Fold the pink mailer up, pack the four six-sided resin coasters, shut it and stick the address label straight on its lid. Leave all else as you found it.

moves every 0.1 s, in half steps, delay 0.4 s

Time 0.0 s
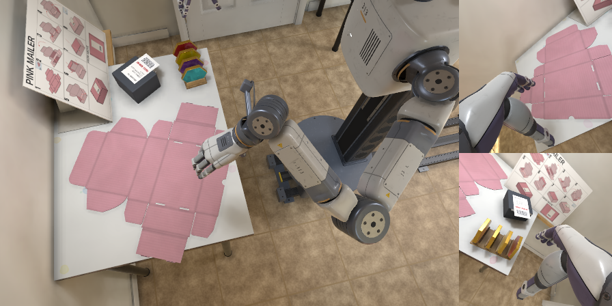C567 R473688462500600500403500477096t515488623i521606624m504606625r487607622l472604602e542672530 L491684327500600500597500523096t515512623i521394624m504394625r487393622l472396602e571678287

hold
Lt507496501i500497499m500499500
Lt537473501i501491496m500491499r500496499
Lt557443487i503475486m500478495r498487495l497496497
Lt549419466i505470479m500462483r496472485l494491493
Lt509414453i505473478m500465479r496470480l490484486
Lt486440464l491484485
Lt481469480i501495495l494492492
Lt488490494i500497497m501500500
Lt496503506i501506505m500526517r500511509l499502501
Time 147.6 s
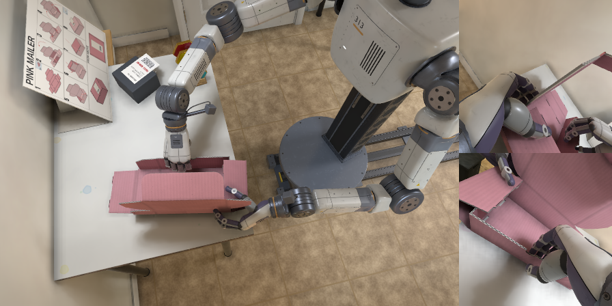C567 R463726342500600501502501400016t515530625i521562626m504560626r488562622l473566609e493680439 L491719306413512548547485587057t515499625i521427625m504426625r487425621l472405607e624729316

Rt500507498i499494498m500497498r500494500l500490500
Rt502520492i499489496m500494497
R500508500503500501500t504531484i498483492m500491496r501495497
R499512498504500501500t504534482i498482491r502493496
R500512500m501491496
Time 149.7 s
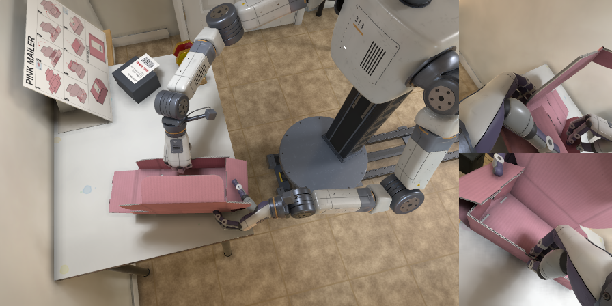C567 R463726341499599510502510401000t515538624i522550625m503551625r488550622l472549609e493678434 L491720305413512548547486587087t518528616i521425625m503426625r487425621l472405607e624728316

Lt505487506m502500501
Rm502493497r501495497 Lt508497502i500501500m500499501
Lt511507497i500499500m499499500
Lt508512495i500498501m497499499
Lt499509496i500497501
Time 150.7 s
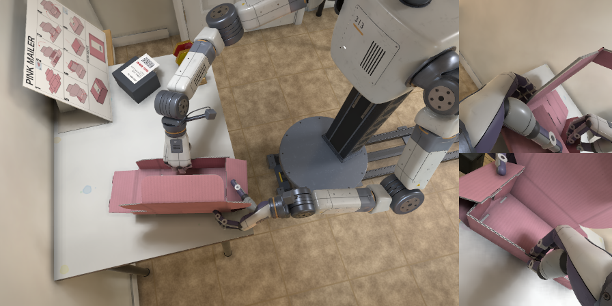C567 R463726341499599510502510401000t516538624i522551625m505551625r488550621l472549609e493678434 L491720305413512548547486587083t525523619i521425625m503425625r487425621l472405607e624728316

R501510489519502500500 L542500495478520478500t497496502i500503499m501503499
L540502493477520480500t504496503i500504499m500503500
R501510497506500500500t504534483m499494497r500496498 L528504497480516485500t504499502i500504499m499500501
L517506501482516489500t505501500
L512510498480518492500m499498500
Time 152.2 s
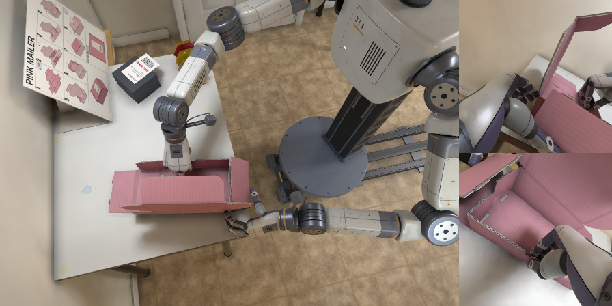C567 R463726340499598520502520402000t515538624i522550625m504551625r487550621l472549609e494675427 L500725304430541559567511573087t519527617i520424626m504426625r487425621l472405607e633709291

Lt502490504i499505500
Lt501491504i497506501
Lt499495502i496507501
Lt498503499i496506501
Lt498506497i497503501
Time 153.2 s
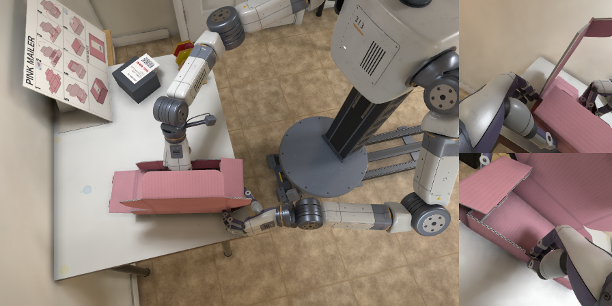C567 R463726340499598520502520402000t515538624i522550625m504551625r487550621l472549609e494675427 L498726305426538556563508578075t519518621i518430626m504426625r487425621l472405607e631716298

Li503499499
Lt500505496i500504500
Lt500505497i495507501
Lt500502498i495506501
Lt501500500i495506501
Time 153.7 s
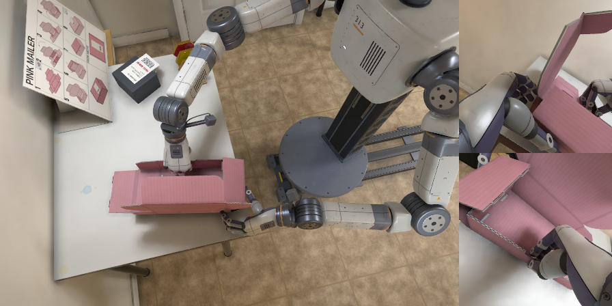C567 R463726340499598520502520402000t515538624i522550625m504551625r487550621l472549609e494675427 L498726305426538556563508578085t519523619i525421624m504426625r487425621l472405607e631717298

Rt504534483m501495498l501499499 Li496507501
Lt500501500i499505501
Lt501493504i502504500
Lt499483508i505503499
Lt494480507i505500499
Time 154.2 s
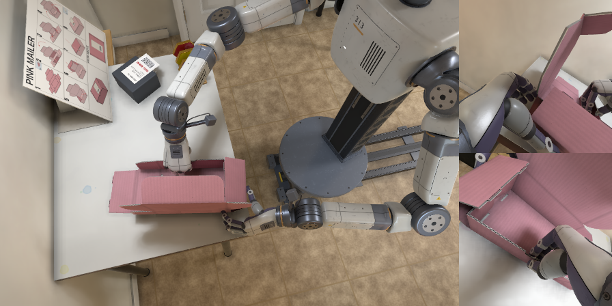C567 R463726340499598520502520402000t515538624i522550625m504551625r487550621l472549609e494675427 L498726305426538556563508578087t519527616i519425625m504426625r487425621l472405607e631717298

Lt488479504i505498498
Lt489486501i503498498
Lt495486499i499498499
Lt501484498i495499501
Lt505483498i495504501
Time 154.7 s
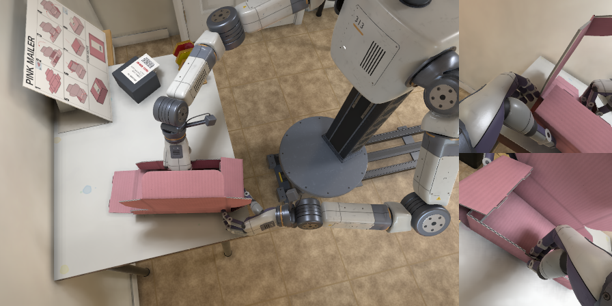C567 R463726340499598520502520402000t515538624i522550625m504551625r487550621l473548609e494675427 L498726305426538556563508578070t515511623i523427625m504426625r487425621l472405607e631717298

Lt505489500i495507501
hold
hold
hold
hold
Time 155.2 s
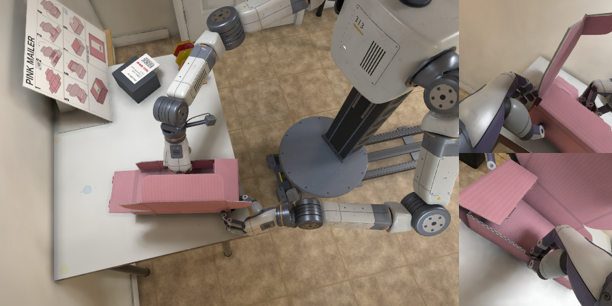C567 R463726340499598520502520402000t515538624i522550625m504551625r487551621l473548609e494675427 L498726305426538556563508578047t510488622i520425625m504426625r487425621l472405607e631717298

Lt499513501i504498499
L496502501t500514502i505496499
Lt501514501i505495499
Lt501512499i505497499
Rm500495499r501495498l499499500 Lt501510498i503499500
Lt502504499i500503501
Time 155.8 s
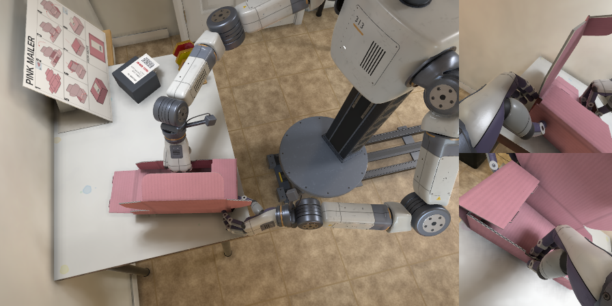C567 R463726340499598520502520402000t515538624i522550625m504551625r487550621l473548609e494675427 L498726305426538556563508578045t511487623i518428626m504426625r487425621l472405607e631717298

Lt503495501i496506501
L497502499503498501500t504485502i495506501
L496500501508496504500t505478501i495507501
L494500502513492506500t505476499i496507500
L493498504515490508500
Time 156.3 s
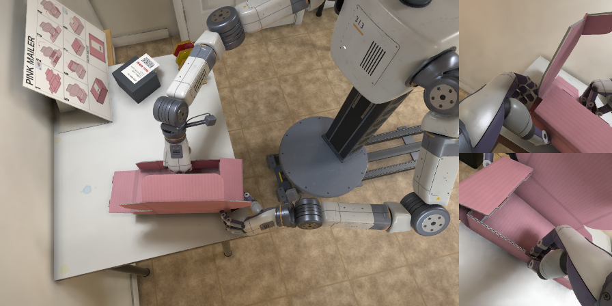C567 R463726340499598520502520402000t515538624i522550625m504551626r487550622l472548609e494675427 L497726305426538556563508578069t511509623i525423625m504426625r487425621l472405607e631717298

L491498505517490507500t502495500i501502498
Rm501495498l501499499 L490498503519488506500t500508501i505496499
L490498503519488506500
L491502505519488506500t498520499i503495500
L490502503518488505500t498518498i500498500
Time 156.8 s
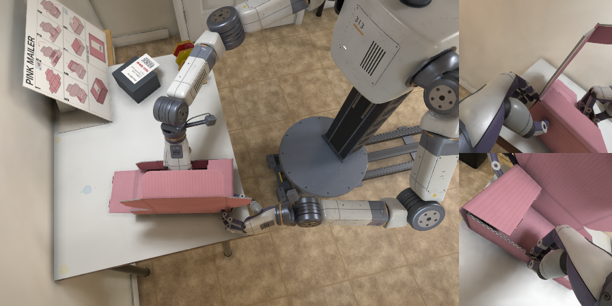C567 R463726340499598520503520402000t515538624i522550625m504551626r487550622l472548609e494675427 L497725305423532555559505580044t516487624i518429626m504426625r487425621l472405607e630721303

L492504502513490502500t498517498i499500501
Lt497512498i498502501
Lt498502500i497504501
Lt500487502i498506499
Li499506498
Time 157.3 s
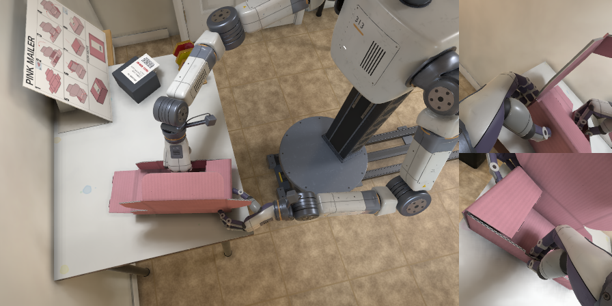C567 R463726340499598520503520402000t515538624i522550625m504551626r487550622l472548608e494675427 L495724306415517550550494586063t513503623i522424625m504426625r487425621l472405607e628728315

Li501505498
Li503503498
hold
L497496499508498499500
L498490501520494498500
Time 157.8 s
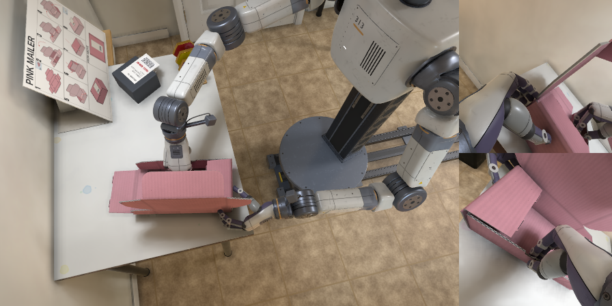C567 R463726340499598520503520402000t515538624i522550625m504551626r487550622l472548608e494675427 L494724306414516549548492587063t511505624i519428625m504426625r487425621l472405607e627730318

L496486501525492494500
L494484500521494493500i498498501
L489486497515498493500i497499501
L485490499509498495500i497499501
L485498501i500498501m500502500r500501500
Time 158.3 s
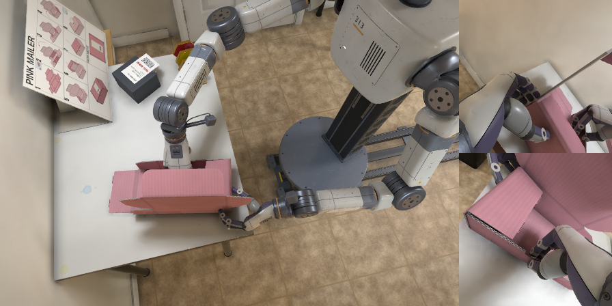C567 R463726339499598520502520402000t515538624i522550625m504551626r487550622l472548608e494675427 L494724306414514549547486587059t510502624i522429624m504426625r487425621l472405607e627730320

L489508504499500496500r500503500
L491512505497500497500m500503500r501504500
L491514505495500497500
L492512507
hold
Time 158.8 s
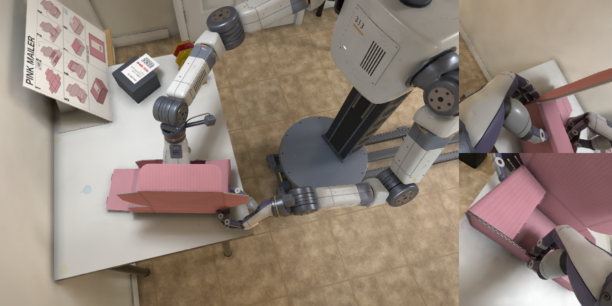C567 R463726340499598519502520402000t515538624i522551625m504551626r487550621l473547608e494675427 L493721306413513548544473586061t506502623i519428625m504425625r487424622l472405607e623731322

hold
L493502504
L494496502503500501500
L495490497506504504500e503490478
L496486495507502502500
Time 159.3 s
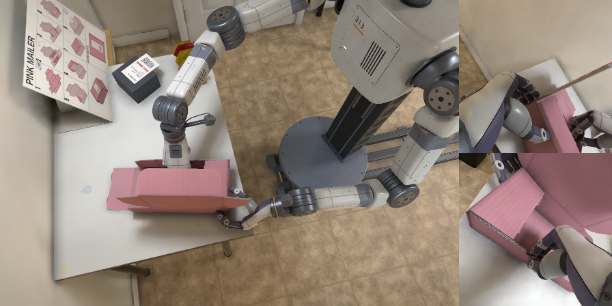C567 R462726340499598520502520402000t515538624i522551625m504551626r487550621l473547608e494675428 L493723306414515549544475586061t510503623i520426626m504426626r488427622l472405607e623731321

L494486496508500498500m500500499r499499500
L493488498m500499499r498498499
L489490499506498498500r498498499
Lr499500499
Lr500502500
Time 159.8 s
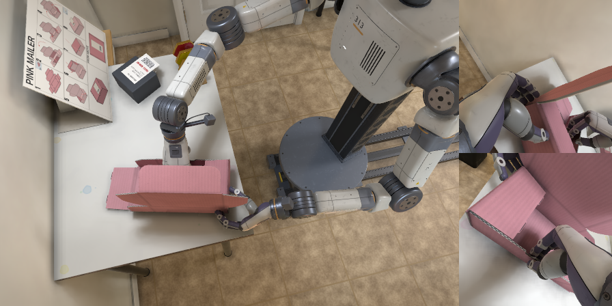C567 R462726340499598520502520402000t515538624i522551625m504551626r488549621l473547608e494675428 L492722305415513551546473584061t509502623i520426626m504427626r488426622l472405607e624729317

Lm501502501r501504500
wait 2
L497500497504502492500
L499502490506504487500
L501502489506504485500
Rt504535482r501496498l500501501 L502504493506502485500m499500499r500500501
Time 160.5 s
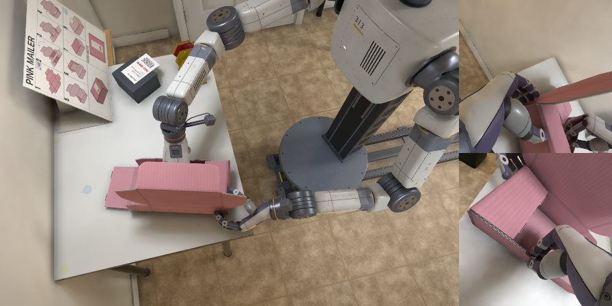C567 R462726340499598519502519402000t515538624i522551626m504551626r488549621l473547608e494675428 L492720305415512551546470584061t506502623i520426626m504426625r487424621l472405607e622729317

L503504497506500487500
L501504497505500490500m498499499
Lm499500500r501500500
Lr501501499
Lm501500500r501502499
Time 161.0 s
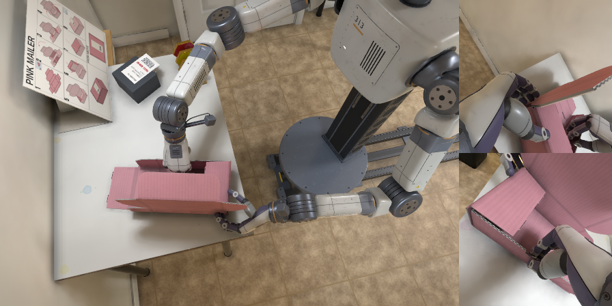C567 R463726340499598519502519402000t515538624i522551626m504551626r488549621l473548608e494675427 L492721303418518554545462581060t511502624i520426626m505426626r487426621l472405607e621727313

Lm502501500r500503498
Lr499503498
L496502501497500503500r498502499
L491504505493498511500m500501500r498501500
L486508509490498514500m499500500r498500502
L486512509487500513500m498500500r500500502
